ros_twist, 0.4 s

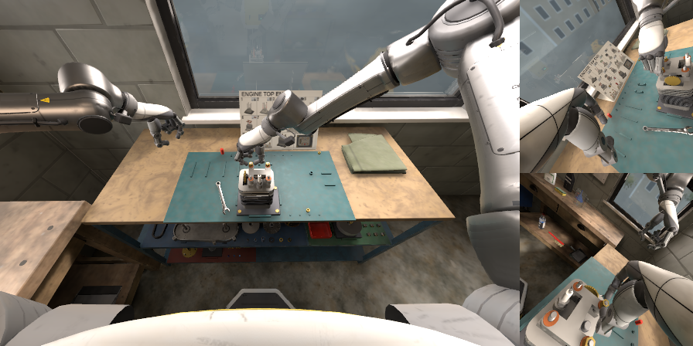R 555 34 211, 1 3 -100, -8 100 3, 8, tips 17 33 122, 19 66 123, 7 47 74, -10 43 66. L 581 287 297, 0 0 -100, -81 58 0, 13, tips 16 -30 123, 18 -72 124, 7 -47 80, -11 -44 71. Base. Head 0 50. Camera 133 1 668, 64 0 -77, 0 -100 0

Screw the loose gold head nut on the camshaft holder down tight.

right_twist: {linear: {x: 0.001, y: 0.001, z: 0.000}, angular: {x: 0.00, y: 0.00, z: 0.50}}
right_gripper: {position: 0.003}
right_thumb: {thumb_x: 0.000, thumb_y: 0.009, thumb_z: -0.002}
right_index: {index_x: 0.001, index_y: -0.009, index_z: -0.001}
right_middle: {middle_x: -0.001, middle_y: 0.000, middle_z: 0.007}
right_ring: {ring_x: 0.000, ring_y: 0.000, ring_z: 0.007}
left_twist: {linear: {x: 0.001, y: 0.001, z: -0.001}, angular: {x: 0.00, y: 0.00, z: 0.00}}
left_gripper: {position: 0.013}
left_thumb: {thumb_x: 0.000, thumb_y: 0.000, thumb_z: 0.000}
left_index: {index_x: 0.000, index_y: 0.000, index_z: 0.000}
left_middle: {middle_x: 0.000, middle_y: 0.000, middle_z: 0.000}
left_ring: {ring_x: 0.000, ring_y: 0.000, ring_z: 0.000}
cmd_vel: {linear: {x: 0.000, y: 0.000}, angular: {z: -0.002}}
head: {pan: 0.00, tilt: 0.00}
